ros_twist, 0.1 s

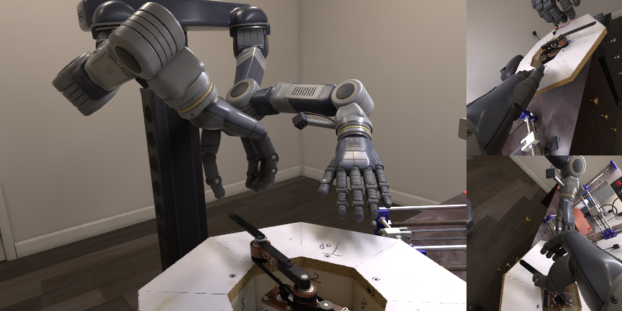R 630 -237 178, 5 0 -100, 3 100 0, 41, tips 15 19 124, 21 75 125, 4 75 125, -12 76 122, -27 78 109. L 677 -43 89, 15 -17 -98, -65 72 -22, 28, tips 55 -104 74, 26 -140 101, 4 -153 102, -18 -145 97, -40 -122 87. Camera 1065 -522 355, -81 53 -25, 56 83 -6

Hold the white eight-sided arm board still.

right_twist: {linear: {x: -0.004, y: 0.001, z: -0.003}, angular: {x: 0.00, y: 0.00, z: 0.00}}
right_gripper: {position: 0.041}
right_thumb: {thumb_x: 0.000, thumb_y: 0.000, thumb_z: 0.000}
right_index: {index_x: 0.000, index_y: 0.000, index_z: 0.000}
right_middle: {middle_x: 0.000, middle_y: 0.000, middle_z: 0.000}
right_ring: {ring_x: 0.000, ring_y: 0.000, ring_z: 0.000}
right_little: {little_x: 0.000, little_y: 0.000, little_z: 0.000}
left_twist: {linear: {x: 0.000, y: 0.000, z: 0.000}, angular: {x: 0.00, y: 0.00, z: 0.00}}
left_gripper: {position: 0.028}
left_thumb: {thumb_x: 0.000, thumb_y: 0.000, thumb_z: 0.000}
left_index: {index_x: 0.000, index_y: 0.000, index_z: 0.000}
left_middle: {middle_x: 0.000, middle_y: 0.000, middle_z: 0.000}
left_ring: {ring_x: 0.000, ring_y: 0.000, ring_z: 0.000}
left_little: {little_x: 0.000, little_y: 0.000, little_z: 0.000}
